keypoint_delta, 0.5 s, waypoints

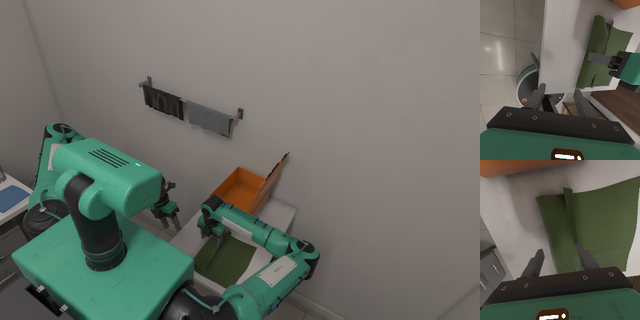R -20 1009 737, 1 100 1, 88 0 -48, 67. L -183 949 746, 33 93 -19, 81 -38 -45, 58. Base. Camera 1063, 6 61 79, 99 -10 0

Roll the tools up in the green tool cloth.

R501512501500500499500500499 L500500500 B500500500
